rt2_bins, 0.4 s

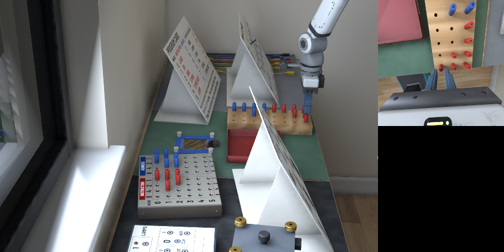R 287 -451 88, 0 0 -100, -12 -99 0, 18. Base. Camera 703 1344 880, -1 -90 -43, -100 2 0

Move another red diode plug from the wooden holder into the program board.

0 129 128 111 128 128 128 214 128 128 128
